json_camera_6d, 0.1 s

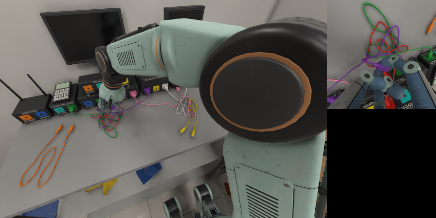R -224 -10 554, -34 51 79, -83 -55 0, 21, tips 0 28 102, 14 0 145, -14 1 145. Base. Head -21 47. Camera 490, 0 -68 -73
{"arm": {"position": [-0.224, -0.010, 0.554], "rotation": [-0.436, 0.657, -0.615, -0.834, -0.552, 0.002], "gripper": 0.021, "thumb": [0.000, 0.028, 0.102], "index": [0.014, 0.000, 0.145], "middle": [-0.014, 0.001, 0.145]}, "base": [0.000, 0.000, 0.000], "head": [-0.360, 0.820]}

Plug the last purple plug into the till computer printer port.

{"arm": {"position": [-0.208, -0.016, 0.579], "rotation": [-0.680, 0.536, -0.500, -0.677, -0.722, 0.146], "gripper": 0.007, "thumb": [0.000, 0.028, 0.102], "index": [-0.009, -0.002, 0.133], "middle": [0.010, -0.002, 0.132]}, "base": [0.000, 0.000, 0.000], "head": [-0.360, 0.820]}
